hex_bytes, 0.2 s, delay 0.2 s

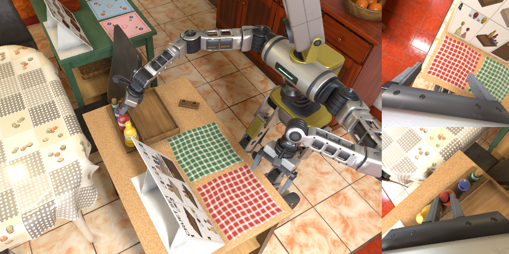R -286 1026 922, -51 86 0, 2 1 100, 23. L 263 947 543, -25 94 -23, -68 0 73, 110. Base. Camera 1181, 0 78 63, 100 0 0

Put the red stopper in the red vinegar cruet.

7F6801815800800800DFD800800800800800800000800800800
